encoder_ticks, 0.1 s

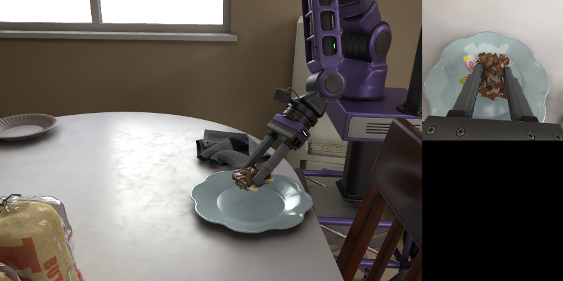R joints -39 37 27 132 44 -46 151, 327 417 69, 61 42 -67, 57 -82 0, 35. Torso joints 52. Camera 348 1127 438, 8 -92 -38, -100 -9 0
1608,2473,2356,3547,2550,1527,3769,35,52

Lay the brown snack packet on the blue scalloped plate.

1614,2521,2351,3542,2508,1494,3793,34,52
